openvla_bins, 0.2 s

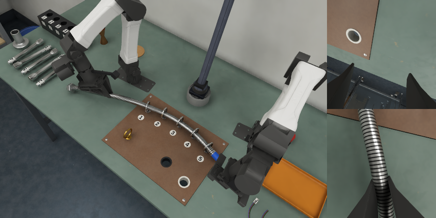R -218 -61 1016, 26 66 70, -24 75 -62, 19. L 189 214 777, -41 61 68, 76 64 -12, 75. Camera 1695, 2 -57 -82

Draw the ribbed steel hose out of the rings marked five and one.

115 110 107 119 116 129 31 102 107 143 121 140 144 255
